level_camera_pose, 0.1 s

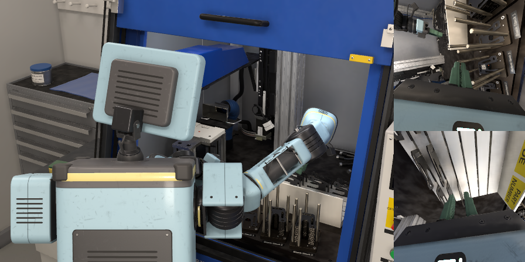R 357 976 1825, -22 96 14, -56 0 -83, 22. L 74 902 1631, 64 55 54, -50 83 -25, 2. Base. Camera 1083, -1 41 91, 100 2 0
R589744706478596514444500417022 L519726658564555554450583475002 B500500500

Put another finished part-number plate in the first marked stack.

R588750708478596515446500416022 L519736658566551555454585475000
